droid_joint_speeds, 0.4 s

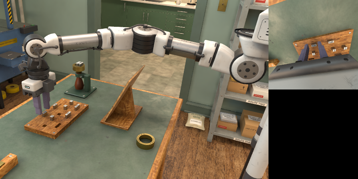R joints -11 96 -101 48 -78 87 45, 798 394 48, -1 0 -100, 23 -97 0, 31. Torso joints 674. Base. Camera 169 831 497, 46 -77 -44, -83 -55 8

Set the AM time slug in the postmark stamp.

[0.00, -0.03, -0.01, 0.00, -0.01, -0.03, 0.00, 0.72, 0.000, 0.000, 0.000, 0.000]
